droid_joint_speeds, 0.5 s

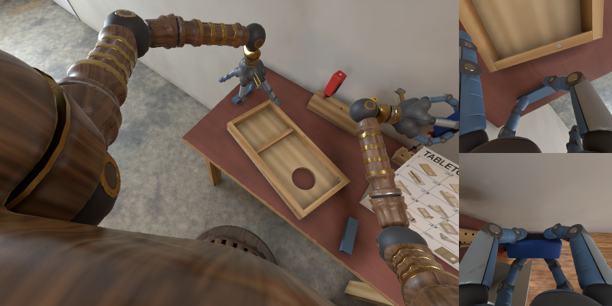R joints 38 32 -64 86 -62 -102 125, 755 -468 284, 26 -97 -2, -67 -19 72, 57, tips 0 -38 177, 37 0 177, -1 39 177, -38 1 177. L joints 37 77 -106 76 81 -71 38, 769 233 90, -1 0 -100, -100 7 1, 50, tips 0 35 179, 143 0 160, 0 -35 179, -142 0 161. Torso joints 453. Base. Camera 96 26 876, 40 18 -90, 41 -91 0

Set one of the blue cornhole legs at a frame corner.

[0.00, 0.00, 0.00, 0.00, 0.00, 0.00, 0.00, 0.79, 0.000, 0.000, 0.000, 0.000, 0.000, 0.000, 0.000, 0.000, 0.000, 0.000, 0.000, 0.000, -0.09, -0.02, 0.05, -0.21, 0.02, 0.00, 0.61, 0.74, 0.000, 0.000, 0.000, 0.000, 0.000, 0.000, 0.000, 0.000, 0.000, 0.000, 0.000, 0.000, -0.002, 0.000, 0.000, 0.000]
